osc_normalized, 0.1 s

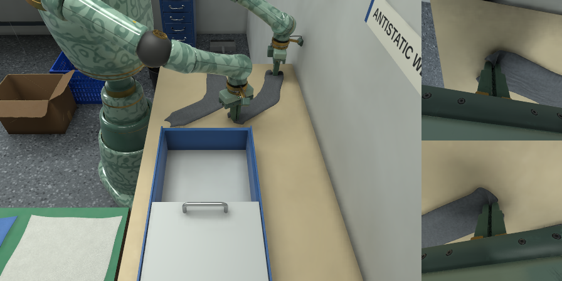R 512 -49 14, 0 1 -100, -65 -76 0, 3. L 587 280 14, -1 -1 -100, 27 -96 0, 3. Base. Camera 733 -886 774, -25 65 -72, 94 35 -1

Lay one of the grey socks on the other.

[0.003, -0.001, 0.006, 0.000, 0.000, 0.000, 1.00, -0.001, -0.001, 0.006, 0.000, 0.000, 0.000, 1.00, 0.000, 0.000, 0.000]
